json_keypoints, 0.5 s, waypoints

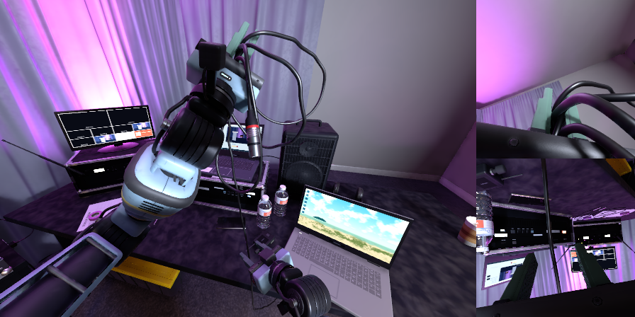R 492 70 197, 63 67 -39, -75 65 -12, 52. L 489 94 759, 66 -25 71, 22 -84 -50, 11. Head 14 26. Camera 138 23 696, 87 22 -44, 25 -97 0
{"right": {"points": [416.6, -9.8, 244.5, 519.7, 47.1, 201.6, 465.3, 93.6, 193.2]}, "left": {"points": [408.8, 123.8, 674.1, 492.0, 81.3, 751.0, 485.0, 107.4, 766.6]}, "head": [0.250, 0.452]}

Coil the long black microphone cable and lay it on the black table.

{"right": {"points": [443.7, 16.3, 233.1, 542.1, 75.8, 188.2, 498.6, 113.9, 181.1]}, "left": {"points": [408.5, 123.2, 675.3, 490.4, 85.0, 754.8, 486.0, 101.8, 764.9]}, "head": [0.251, 0.455]}
